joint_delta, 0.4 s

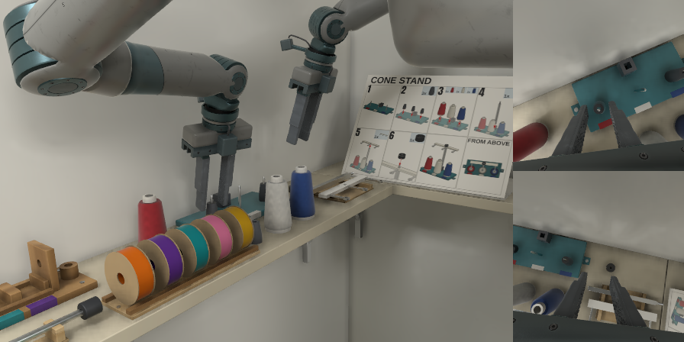R joints 94 45 -118 106 70 -53 53, 651 -253 150, 29 9 -95, 28 -96 -1, 43. L joints 66 18 -92 94 51 -78 77, 624 13 59, 27 -2 -96, -6 -100 0, 40. Torso joints 823. Base. Camera -198 538 365, 76 -60 -25, -62 -78 -4

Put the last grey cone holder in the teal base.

R509454503578501497414500 L552600530650553438516538 B500500500
